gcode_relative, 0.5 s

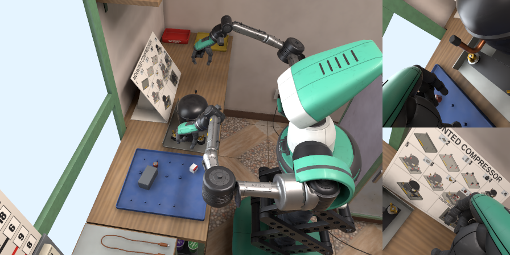R 486 -477 1039, -1 0 -100, 100 0 -1, 30, tips 15 16 125, 15 78 125, 6 44 74, -10 40 66, -21 39 59. L 508 -75 894, 10 23 -97, -95 30 -3, 31, tips 15 -15 124, 15 -78 126, 6 -43 74, -10 -40 66, -21 -39 59. Base. Camera 374 719 1848, 9 -68 -73, -99 -14 0

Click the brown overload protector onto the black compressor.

T1 G91 G1 X0.0 Y0.0 Z0.0 A0.0 B0.0 C0.0 S30.6
T2 G91 G1 X94.0 Y54.4 Z-29.0 A10.0 B-4.4 C-15.3 S31.4
